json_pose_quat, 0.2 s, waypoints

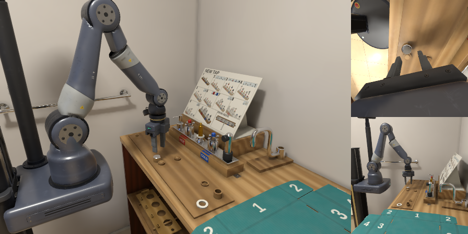R 395 38 76, 0 0 -100, 88 48 0, 46. Base. Camera 51 -730 510, 46 82 -34, 87 -49 -1
{"arm": {"position": [0.395, 0.038, 0.076], "rotation": [0.003, 0.509, 0.861, -0.001], "gripper": 0.046}, "base": [0.000, 0.000, 0.000]}

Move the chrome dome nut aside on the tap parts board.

{"arm": {"position": [0.385, 0.042, 0.057], "rotation": [0.000, 0.517, 0.856, -0.001]}}
